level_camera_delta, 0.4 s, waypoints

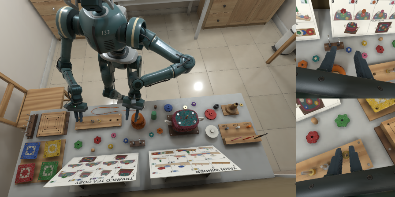R -477 964 320, -7 73 -68, -100 -1 9, 16. L -112 822 278, -17 71 -69, -97 1 25, 40. Base. Camera 1052, -2 90 44, 100 2 0

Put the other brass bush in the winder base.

R498511501500500496484 L500500500 B500500500
